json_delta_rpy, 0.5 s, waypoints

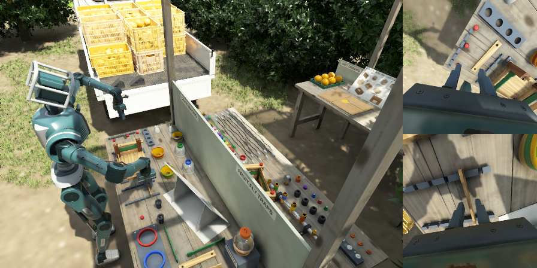R 410 -271 39, 0 0 -100, 100 0 0, 26. L 387 328 215, 0 0 -100, 37 -93 0, 40. Base. Camera 268 -1409 1297, 33 72 -61, 91 -41 0

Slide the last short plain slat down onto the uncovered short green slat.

{"right": {"position": {"x": -0.4, "y": 0.6, "z": -8.4}, "rotation": {"roll": 0.2, "pitch": -0.5, "yaw": 0.0}, "grip": 0.00}, "left": {"position": {"x": 0.0, "y": 0.0, "z": 0.1}}, "base": {"forward": 0.0, "left": 0.1, "turn_left": 0.0}}
